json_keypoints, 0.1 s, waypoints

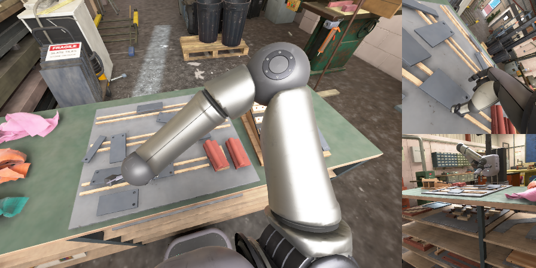R 383 66 886, 1 -1 -100, 99 -14 1, 45, tips 13 0 104, 12 78 105, 6 36 62, -8 34 55. Base. Head -14 53. Camera 123 -19 1352, 59 -15 -80, -25 -97 0
{"arm": {"points": [382.0, 66.7, 1005.8, 350.9, 69.9, 885.5, 414.8, 61.1, 886.1], "thumb": [12.9, 0.2, 104.3], "index": [12.1, 78.4, 105.4], "middle": [5.6, 36.3, 61.9], "ring": [-8.2, 33.7, 55.4]}, "base": [0.0, 0.0, 0.000], "head": [-0.248, 0.919]}

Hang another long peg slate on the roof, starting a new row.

{"arm": {"points": [380.0, 79.7, 997.0, 348.7, 81.7, 876.8, 412.7, 78.1, 877.1], "thumb": [12.8, -0.4, 104.4], "index": [12.1, 78.6, 105.4], "middle": [5.6, 36.3, 62.0], "ring": [-8.2, 33.6, 55.5]}, "base": [0.0, -0.1, 0.000], "head": [-0.237, 0.918]}
